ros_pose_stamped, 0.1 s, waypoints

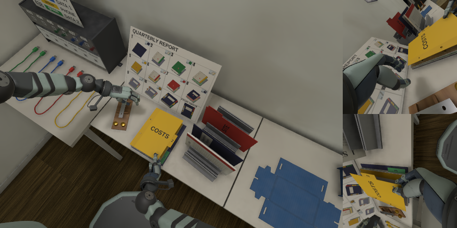R 417 1 53, 86 51 -5, 1 -12 -99, 0, tips 12 34 104, 20 42 105, 4 43 105, -8 36 46. L 563 205 97, 14 -27 -95, -47 83 -31, 30, tips 12 -18 104, 20 -61 105, 5 -61 105, -9 -34 55. Base. Camera 306 -150 841, 36 22 -91, 48 -88 -2
right_pose: {position: {x: 0.4174, y: 0.0008, z: 0.0529}, orientation: {x: -0.649, y: 0.326, z: -0.372, w: 0.579}}
right_gripper: {position: 0.0000}
right_thumb: {thumb_x: 0.0122, thumb_y: 0.0335, thumb_z: 0.1043}
right_index: {index_x: 0.0203, index_y: 0.0423, index_z: 0.1053}
right_middle: {middle_x: 0.0043, middle_y: 0.0428, middle_z: 0.1052}
right_ring: {ring_x: -0.0083, ring_y: 0.0359, ring_z: 0.0464}
left_pose: {position: {x: 0.5635, y: 0.2054, z: 0.0972}, orientation: {x: -0.248, y: 0.956, z: -0.152, w: 0.033}}
left_gripper: {position: 0.0303}
left_thumb: {thumb_x: 0.0124, thumb_y: -0.0177, thumb_z: 0.1043}
left_index: {index_x: 0.0198, index_y: -0.0608, index_z: 0.1054}
left_middle: {middle_x: 0.0052, middle_y: -0.0606, middle_z: 0.1052}
left_ring: {ring_x: -0.0086, ring_y: -0.0336, ring_z: 0.0552}
base: {forward: 0.0000, left: 0.0000, turn_left: 0.000}

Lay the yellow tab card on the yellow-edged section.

right_pose: {position: {x: 0.4178, y: 0.0023, z: 0.0495}, orientation: {x: -0.718, y: 0.320, z: -0.362, w: 0.501}}
right_thumb: {thumb_x: 0.0146, thumb_y: 0.0515, thumb_z: 0.0968}
right_index: {index_x: 0.0171, index_y: 0.0331, index_z: 0.1015}
right_middle: {middle_x: 0.0042, middle_y: 0.0358, middle_z: 0.1019}
right_ring: {ring_x: -0.0082, ring_y: 0.0355, ring_z: 0.0468}
left_pose: {position: {x: 0.5637, y: 0.2054, z: 0.0974}, orientation: {x: -0.248, y: 0.956, z: -0.151, w: 0.034}}
left_gripper: {position: 0.0297}
left_thumb: {thumb_x: 0.0123, thumb_y: -0.0177, thumb_z: 0.1046}
left_index: {index_x: 0.0197, index_y: -0.0604, index_z: 0.1055}
left_middle: {middle_x: 0.0052, middle_y: -0.0607, middle_z: 0.1053}
left_ring: {ring_x: -0.0086, ring_y: -0.0336, ring_z: 0.0560}
base: {forward: 0.0004, left: 0.0006, turn_left: 0.000}
